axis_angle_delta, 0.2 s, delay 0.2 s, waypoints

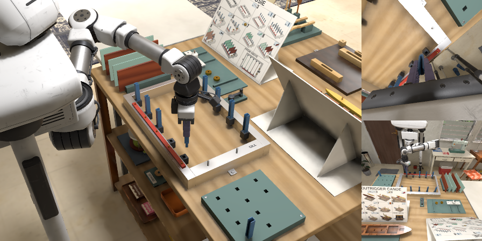R 572 -19 145, 0 -1 -100, -55 -84 1, 13. Base. Camera 87 -824 992, 38 66 -65, 86 -50 0

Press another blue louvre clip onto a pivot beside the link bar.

position: -0.9 5.0 -0.3; rotation: 0.02 -0.01 1.00 21.5; gripper: 0.0
base: 0.0 0.0 0.0
